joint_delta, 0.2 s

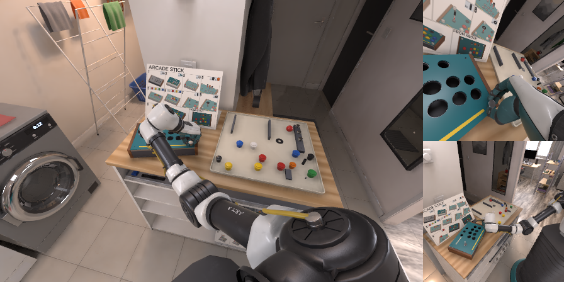R joints 43 -1 66 -40 -104 80, 564 -330 75, 1 0 -100, -1 -100 0, 13, tips 15 33 124, 24 60 126, 6 61 125, -10 43 56, -22 41 51. Torso joints 364. Base. Head -38 42. Camera 72 -56 610, 57 -45 -69, -61 -79 2

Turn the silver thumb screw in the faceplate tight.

R499499507503500483488t499500500i500499500m500500499r500499500l500500500 B500500500
